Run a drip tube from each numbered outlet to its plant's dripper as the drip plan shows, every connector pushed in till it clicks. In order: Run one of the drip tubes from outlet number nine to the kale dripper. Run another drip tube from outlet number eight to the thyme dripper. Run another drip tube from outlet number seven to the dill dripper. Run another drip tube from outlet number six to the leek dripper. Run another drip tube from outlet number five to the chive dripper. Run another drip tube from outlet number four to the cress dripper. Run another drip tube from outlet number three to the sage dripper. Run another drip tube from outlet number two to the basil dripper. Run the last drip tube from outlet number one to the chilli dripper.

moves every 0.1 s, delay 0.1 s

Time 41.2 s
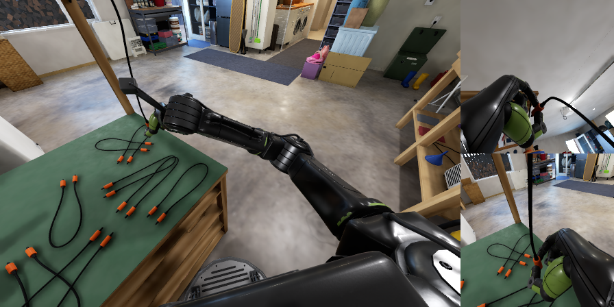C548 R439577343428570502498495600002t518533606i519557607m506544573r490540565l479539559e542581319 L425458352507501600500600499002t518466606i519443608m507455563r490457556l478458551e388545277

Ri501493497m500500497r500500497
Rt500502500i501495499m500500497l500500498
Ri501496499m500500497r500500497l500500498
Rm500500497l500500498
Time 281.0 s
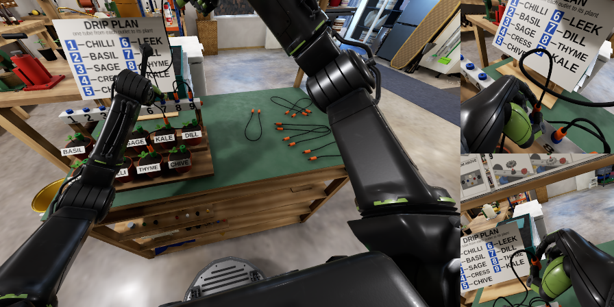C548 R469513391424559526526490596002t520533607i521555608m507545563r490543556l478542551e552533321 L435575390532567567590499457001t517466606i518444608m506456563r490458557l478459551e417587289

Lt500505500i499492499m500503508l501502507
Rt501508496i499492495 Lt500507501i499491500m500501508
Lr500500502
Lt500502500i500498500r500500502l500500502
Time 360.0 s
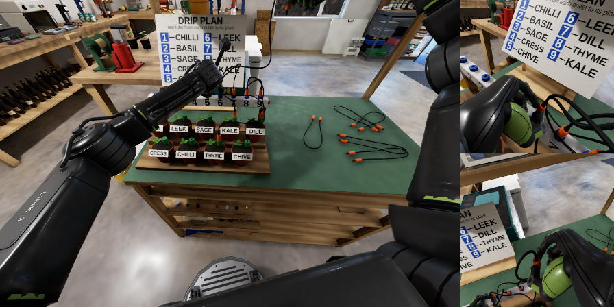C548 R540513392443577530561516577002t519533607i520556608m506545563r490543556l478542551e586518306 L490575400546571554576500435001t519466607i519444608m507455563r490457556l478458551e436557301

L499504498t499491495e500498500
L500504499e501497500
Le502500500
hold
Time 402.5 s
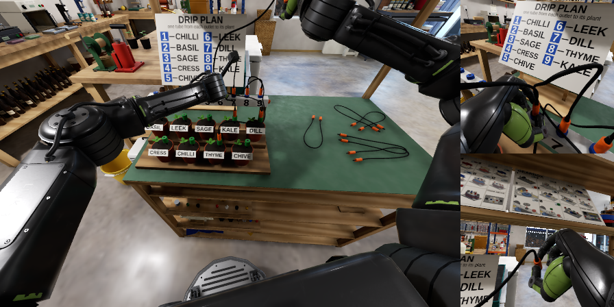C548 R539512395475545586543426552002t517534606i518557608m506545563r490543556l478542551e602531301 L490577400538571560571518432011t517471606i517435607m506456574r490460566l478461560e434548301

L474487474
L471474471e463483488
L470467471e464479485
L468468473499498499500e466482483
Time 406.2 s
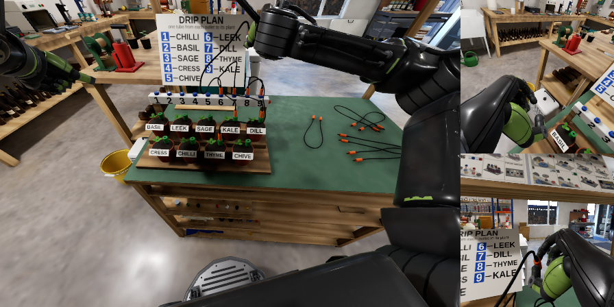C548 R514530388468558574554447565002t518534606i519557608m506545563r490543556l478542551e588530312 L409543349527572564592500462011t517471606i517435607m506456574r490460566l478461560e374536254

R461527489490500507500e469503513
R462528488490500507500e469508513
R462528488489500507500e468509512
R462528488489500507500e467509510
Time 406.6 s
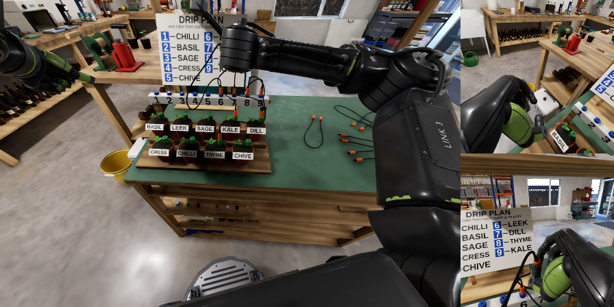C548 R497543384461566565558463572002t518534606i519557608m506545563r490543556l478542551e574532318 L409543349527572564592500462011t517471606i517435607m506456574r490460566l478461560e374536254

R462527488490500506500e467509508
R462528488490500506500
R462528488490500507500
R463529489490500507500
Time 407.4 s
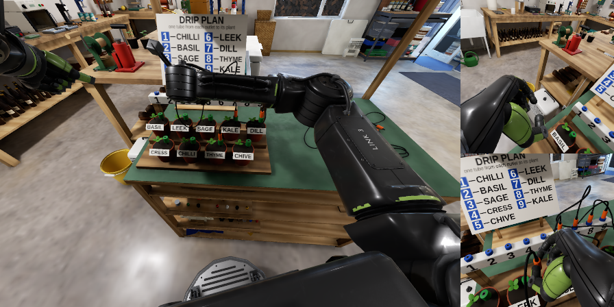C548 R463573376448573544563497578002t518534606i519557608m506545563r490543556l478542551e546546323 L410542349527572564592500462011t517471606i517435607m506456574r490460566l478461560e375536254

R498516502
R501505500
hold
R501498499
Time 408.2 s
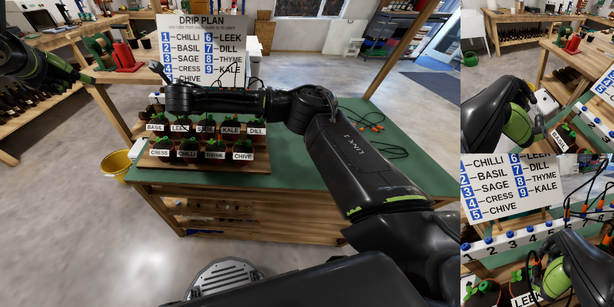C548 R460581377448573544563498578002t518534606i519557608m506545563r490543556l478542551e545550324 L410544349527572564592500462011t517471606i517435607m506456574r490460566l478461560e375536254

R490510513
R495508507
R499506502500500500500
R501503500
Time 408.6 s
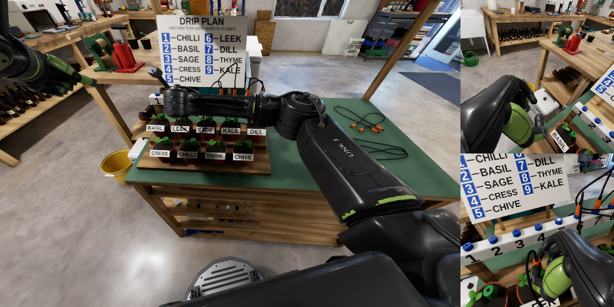C548 R456586382448573544562498578002t518534606i519557608m506545563r490543556l478542551e540552323 L410544349527572564592500462011t517471606i517435607m506456574r490460566l478461560e375536253

R502503499
R501505499
R501506499
R502505500
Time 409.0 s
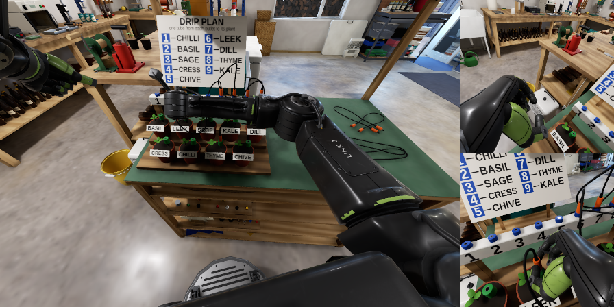C548 R456587383448573544562498578002t518534606i519556608m506545563r490543556l478542551e539553323 L410544349527572564592500462011t517471606i517435607m506456574r490460566l478461560e374536254

hold
R502503499
hold
hold
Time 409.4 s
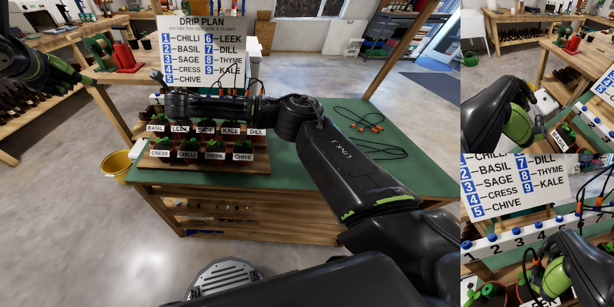C548 R456587383448573544562498578002t519534606i519556608m506545563r490543556l478542551e539554323 L410544349527572564592500462011t517471606i517435607m506456574r490460566l478461560e374536254

hold
R503503498
hold
R503503498
hold
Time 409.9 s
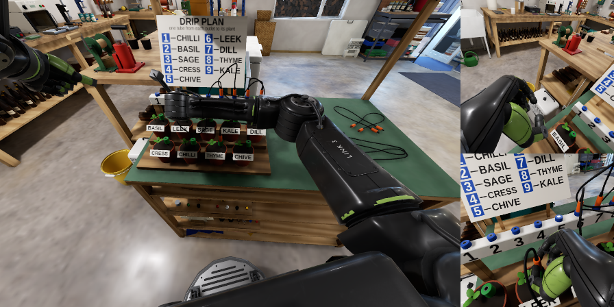C548 R456588382448573544562498578002t519534606i519556608m506545563r490543556l478542551e540554323 L410544349527572564592500462011t517471606i517435607m506456574r490460566l478461560e374536254

hold
Rt500508496i501489494l500500501
Rt501515492i503484489m500499501r500500501
R502504498501500499500t502520488i505480485
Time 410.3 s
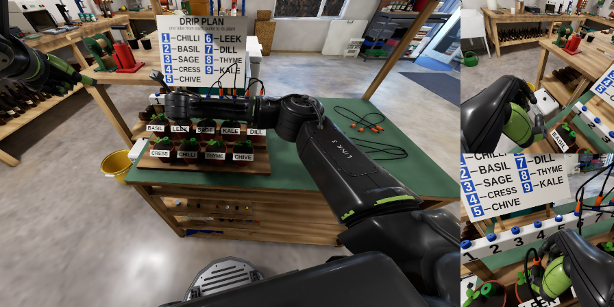C548 R457588382448573544562498578002t519534606i518556608m506545563r490543556l478542551e540554323 L410544349527572564592500462011t517471606i517435607m506456574r490460566l478461560e374536253

R502505498503500497500
R502507498503500497500t501521488i505479485m500501499r500500499
R501508498503500497500
R501510498503500497500
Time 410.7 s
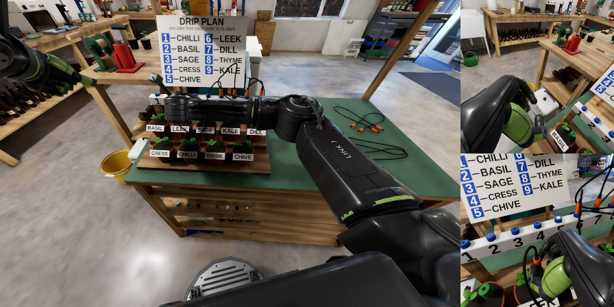C548 R457588383450572548562492578001t522534606i519556607m506545563r490543556l478542551e539554323 L410544349527572564592500462011t517471606i517435607m506456574r490460566l478461560e374536254

R501511498502500497500e495500500
R501512498502500496500e495501499
R501513498502500496500
hold
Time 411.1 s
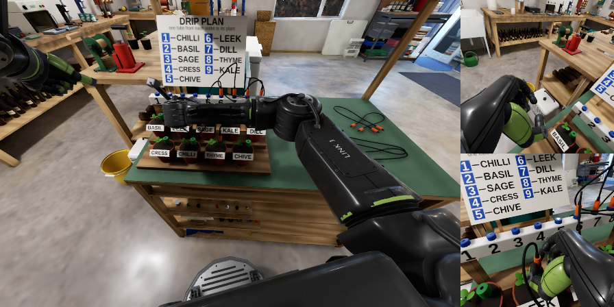C548 R457588383453572551562486577000t523536605i519556607m506545563r490543556l478542551e538553323 L410543349527572564592500462011t517471606i517435607m506456574r490460566l478461560e374536254

hold
R501511498499500499500
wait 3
R501511499
hold
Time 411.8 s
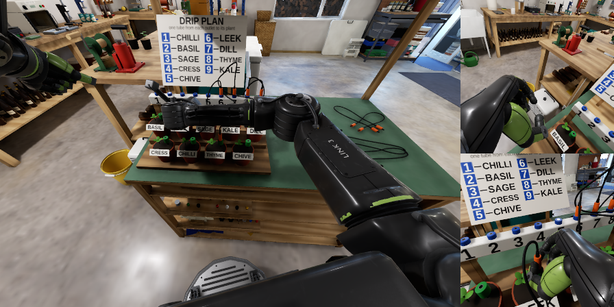C548 R457588383454572552562484577000t524536604i519556607m506545563r490543556l478542551e537553323 L410543350527572564592500462011t517471606i517435607m506456574r490460566l478461560e374536254

R501511499i505479487l501500499
hold
hold
R501511499501500498500
R500511498504500496500
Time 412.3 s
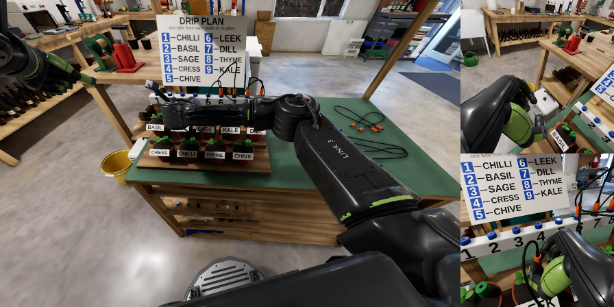C548 R456588383454572552562484577000t524537604i519556607m506545563r490543556l478542551e537553323 L410543350527572564592500462011t517471606i517435607m506456574r490460566l478461560e374536254

R500510498505500495500
R500510498504500495500
R501509498504500495500
R501508498504500495500
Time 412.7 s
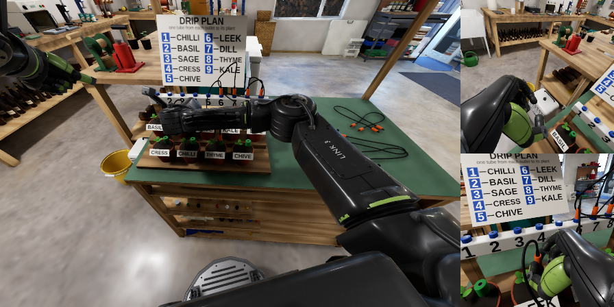C548 R456589383458571557560475576000t524537604i519556608m506545563r490543556l478542551e535553323 L410543350527572564592500462011t517471606i517435607m506456574r490460566l478461560e374536254

R501506498503500497500
hold
hold
R501499500500500500500
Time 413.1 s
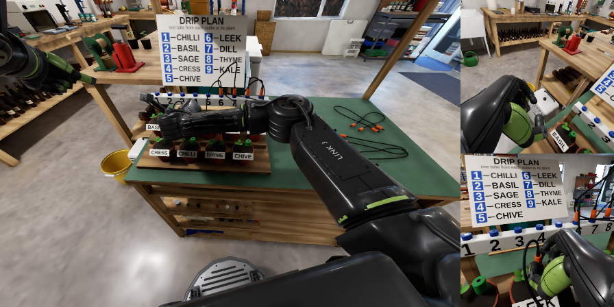C548 R456589383461569560559469574000t524537604i518557608m506545563r490543556l478542551e534553322 L410543350527572564592500462011t517471606i517435607m506456574r490460566l478461560e375536254

hold
Ri505478484
hold
hold
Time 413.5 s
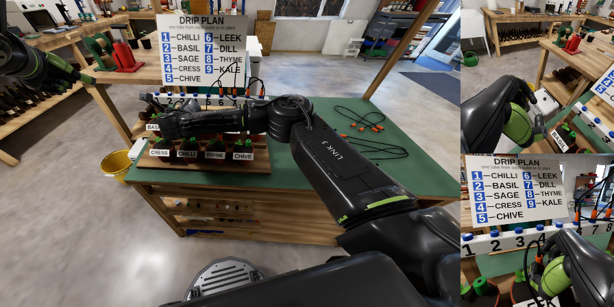C548 R456589383461570560559469574000t522538604i518556609m506545563r490543556l478542551e534553322 L410543349527572564592500462011t517471606i517435607m506456574r490460566l478461560e375536254

R502499499
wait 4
R501499499
hold
hold
Rt499514492i504481486
Rt500506497i502491495
Rt500499500i500501500
Rt500497501i499502500
Rt500496501i499504499
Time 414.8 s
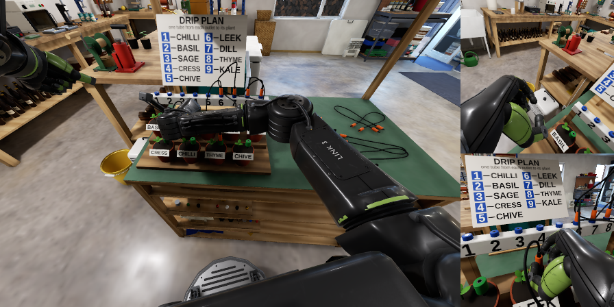C548 R456589382461570560559469574001t523536604i519558610m506545563r490543556l478542551e534553322 L410543349527572564592500462011t517471606i517435607m506456574r490460566l478461560e375535254

Rt498492501i499509498m500499504r500499504l500499503
Rt496491503i499509498m500498507
R502498499t496497501i499504499m500498507r500497504l501498506
Rt497500501m500500506r500499505l500499503
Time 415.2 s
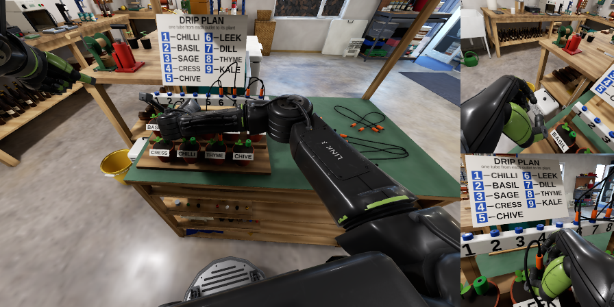C548 R456589382461570560559469574013t520527606i517567607m506544568r490542559l478540553e534553322 L410543349527572564592500462011t517471606i517435607m506456574r490460566l478461560e375536253

Ri500498500m500500505
Rr500500504l500500502
hold
Rr500500502
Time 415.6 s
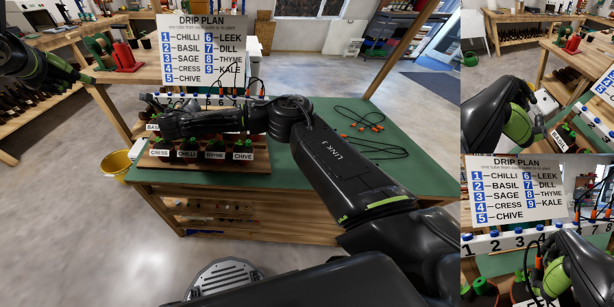C548 R456589382461570560559469574011t518528606i517566607m506543574r490540565l478539557e534553322 L410543349527572564592500462011t517471606i517435607m506456574r490460566l478461560e375536253

R507501494l500500502
R514503488
R523494481l501500501
R531480476499500500500e528485504
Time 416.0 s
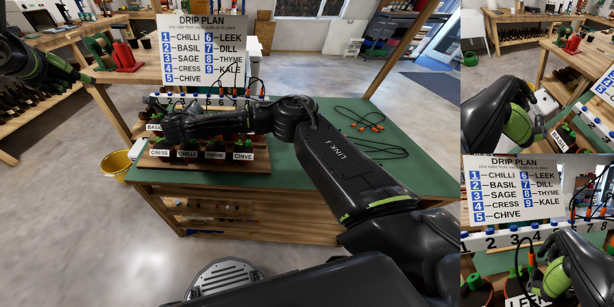C548 R462589378461569560559468574011t518528606i517565607m506543574r490541566l478539559e540553323 L410543349527572564592500462011t517471606i517435607m506456574r490460566l478461560e375536253

R535469476
R536466479499500500500
R539465487498501502500
R543469496496502503500e542484497
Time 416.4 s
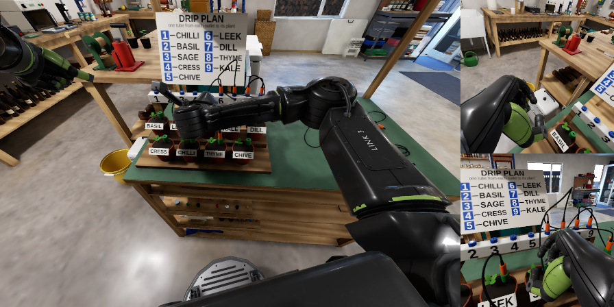C548 R474575370461570560559470575011t518528606i517565607m506543574r490541566l479539559e552545324 L410541349527572564592500462011t517471606i517435607m506456574r490460566l478461560e375535254

R546471503495502504500e546485494
R547472506495502505500e548490491
R548475506495502505500e547492487
R548473506496502505500
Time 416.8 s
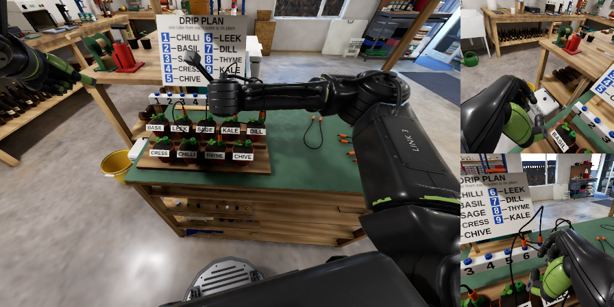C548 R494565370458571556563479574011t518528606i517565607m506543574r490541566l479539559e571541321 L409544349527572564592500462011t517471606i517435607m506456574r490460566l478461560e374536253

R548473505495502505500
R547473506495502505500
R548474506496502505500e536496479
R547474506496502505500e533495478
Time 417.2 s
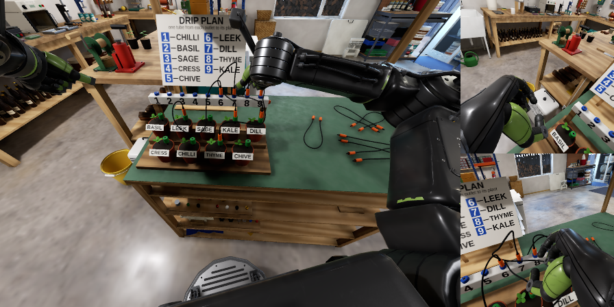C548 R515554373454571552567489574011t518528606i517565607m506543574r490541566l479539559e590539313 L409543349527572564592500462011t517471606i517435607m506456574r490460566l478461560e374536253

R547473506495502505500e530497478
R546475506495502505500e525499480
R531482503497501504500
R512493501
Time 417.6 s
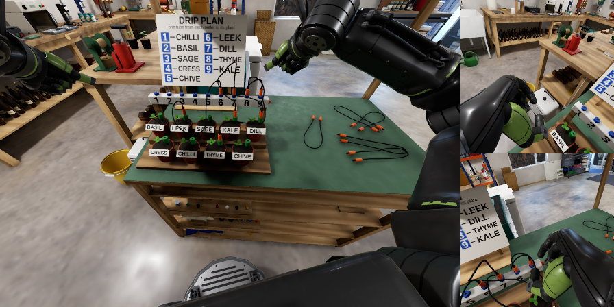C548 R534543376450571549570500572011t518528606i517565607m506543574r490541566l479539559e603537303 L409543349527572564592500462011t517471606i517435607m506456574r490460566l478461560e374536254

R501499500
hold
hold
B502495496
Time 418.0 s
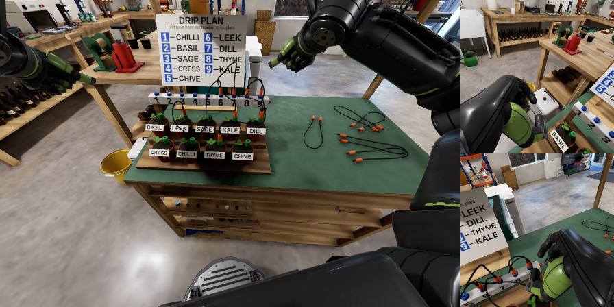C548 R535543376449571549569500572011t518528606i517565607m506543574r490541566l479539559e605538302 L409543349527572564592500462011t517471606i517435607m506456574r490460566l478461560e374536254

B505485489
B509472480
B513460472
B516451465
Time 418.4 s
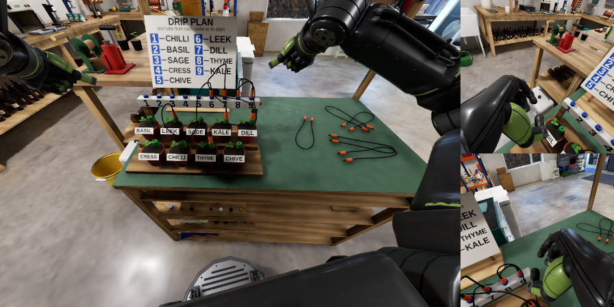C548 R536542376449571549569500572011t518528606i517565607m506543574r490541566l479539559e608538303 L410543350527571564592499462011t517471606i517435607m506456574r490460566l478461560e376535255

B517445460
B518443458
B517443459
B516447462
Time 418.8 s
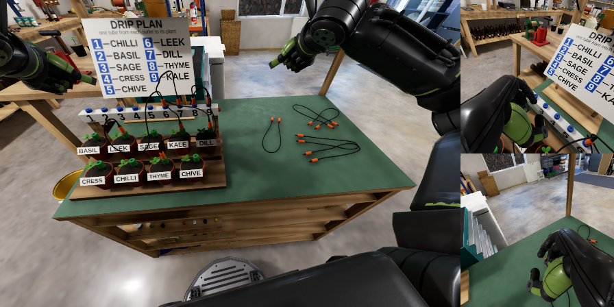C548 R535543376449571549569501572011t518528606i517565607m506543574r490541566l479539559e601538301 L410543349527572564592500462011t517471606i517435607m506456574r490460566l478461560e371535249

B514454467
B512463473
B509475481
R495497497 B505487490
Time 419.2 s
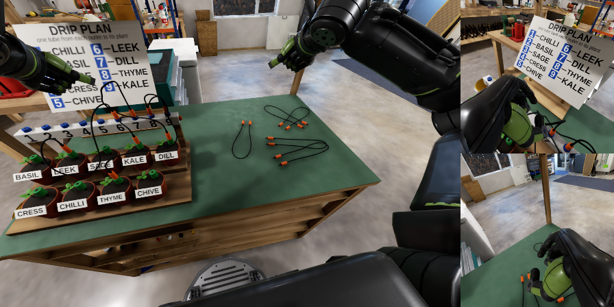C548 R535543375449571549569501572011t518528606i517565607m506543574r490541566l479539559e602537301 L409543349526572564592500462011t517471606i517435607m506456574r490460566l478461560e371536251

hold
hold
hold
hold
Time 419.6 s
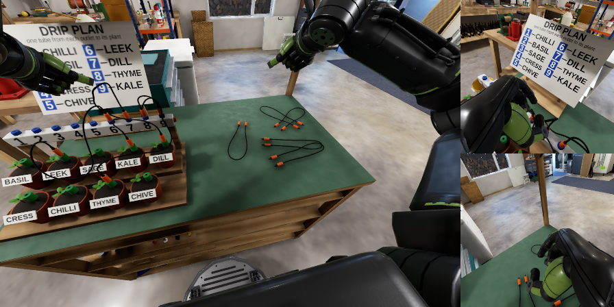C548 R535542375449571549569500572011t518528606i517565607m506543574r490541566l479539559e605537302 L409543349527572564593499462011t517471606i517435607m506456574r490460566l478461560e374536253

hold
hold
hold
hold
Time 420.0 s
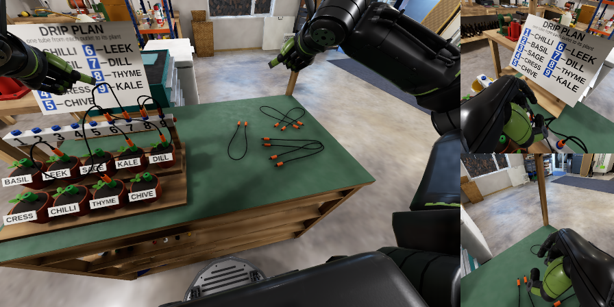C548 R535543376449571549569501572011t518528606i517565607m506543574r490541566l479539559e605537302 L409543349527572564592500462011t517471606i517435607m506456574r490460566l478461560e374536253

hold
R500500499500499499500t500499500i500501500
R499506504502494495500i500502500
R497512508503489490500t500499500
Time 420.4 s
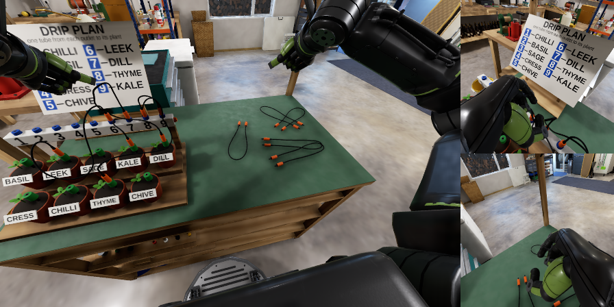C548 R535543376449572548568499573012t518528606i517566607m506543574r490541566l479539559e605538302 L409543349527572564592500462011t517471606i517435607m506456574r490460566l478461560e374536254

R496515509504486488500
R496515509505486488500
R496515509505486489500
R496515509504486488500
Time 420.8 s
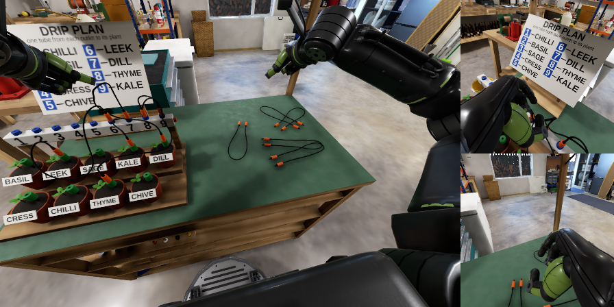C548 R533550380453578542550484585013t518527606i517567607m506543574r490541566l479539559e606541302 L409543349527572564592500462011t517471606i517435607m506456574r490460566l478461560e374536253

R496515509504486488500
R496514509504486489500
R496515509504486488500
R496515509505486488500
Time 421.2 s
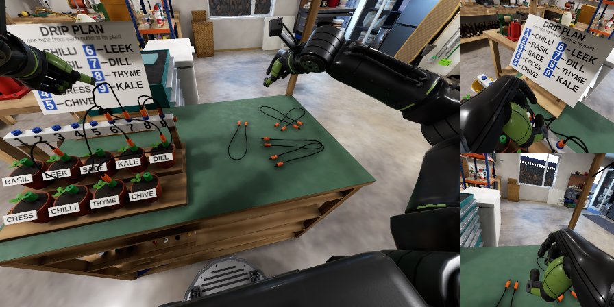C548 R532558385460584537527472592013t518527606i517567607m506543574r490541566l479539559e607544302 L409543349527572564592500462011t517471606i517435607m506456574r490460566l478461560e374536254

R495515508505486489500e499501501
R496515508504486489500
R495514508504486488500
R495515509504486488500
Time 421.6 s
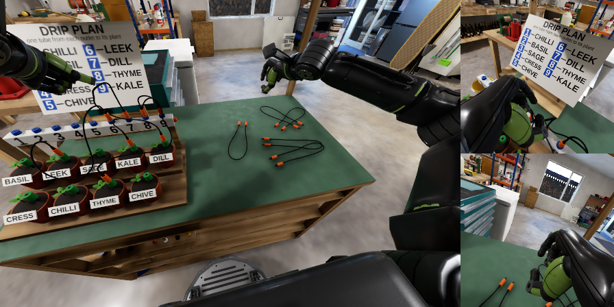C548 R530565389467588535500463593013t518527606i517567607m506543574r490541566l479539559e606544303 L409543349527572564592500462011t517471606i517435607m506456574r490460566l478461560e374536253

R495515509504486488500
R496515509505486488500
R496515508505486488500
R496515508504486488500
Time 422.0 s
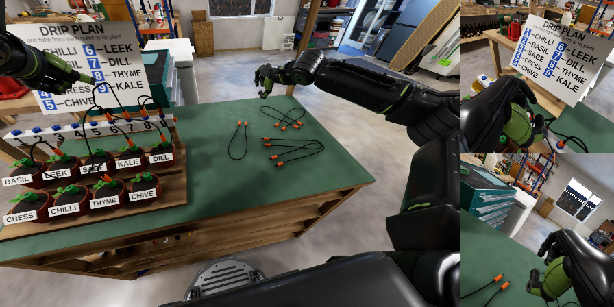C548 R528572393477591534473460588013t518527606i517567607m506543574r490541566l479539559e604546305 L409543349527572564592500462011t517471606i517435607m506456574r490460566l478461560e374536253

R496515508504486489500
R495516508504486489500
R495515509505486488500
R495515509505486488500
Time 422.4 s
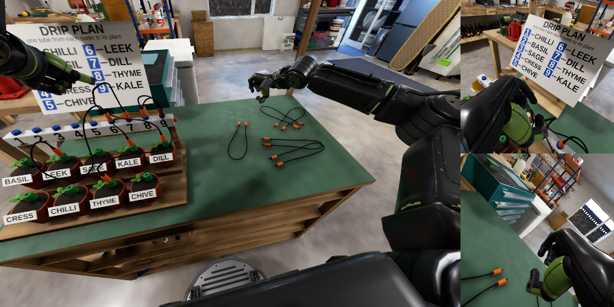C548 R527581398487592536445463575013t518527606i517567607m506543574r490541566l479539559e599547309 L409543349527572564592500462011t517471606i517435607m506456574r490460566l478461560e374536253

R496515508504486488500
R496515507504486488500
R496515508505486488500
R495515508505486488500
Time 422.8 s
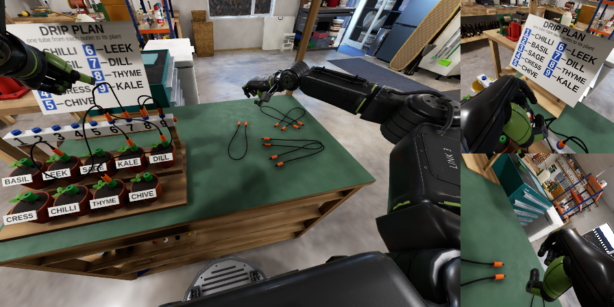C548 R525587402495592539427470562013t518527606i517567607m506543574r490541566l479539559e595548311 L409543349527572564592500462011t517471606i517435607m506456574r490460566l478461560e374536253

R495516508504486488500
R496516508504486488500
R496516508505486488500e482506510
R496515508505486488500
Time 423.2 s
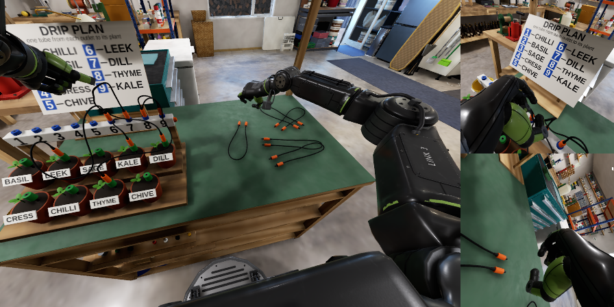C548 R524595406503590544411482543013t518527606i517567607m506543574r490541566l479539559e589552315 L409543349527572564592500462011t517471606i517435607m506456574r490460566l478461560e374536253

R496518507505486488500
R496523507504486488500
R497534506503489491500
R499541503502493494500
